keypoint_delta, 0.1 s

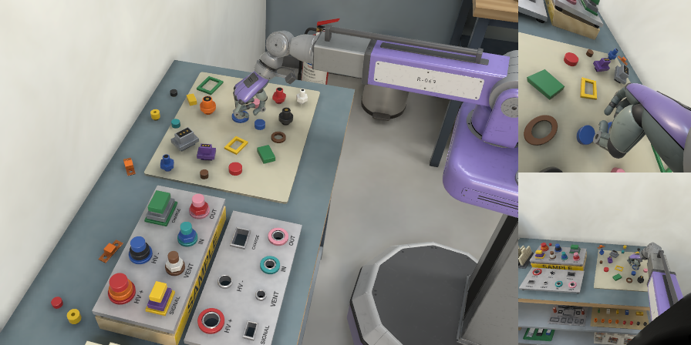R -15 1036 1213, 7 100 2, -90 7 -42, 0, tips 17 34 104, 18 62 105, 6 36 86, -9 31 78, -18 32 70. Base. Camera 1086, 1 72 69, 100 -1 0

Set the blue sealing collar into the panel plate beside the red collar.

R491513539504499503496500501t500500500i500500500m500500500r500500499l500500500 B500500500
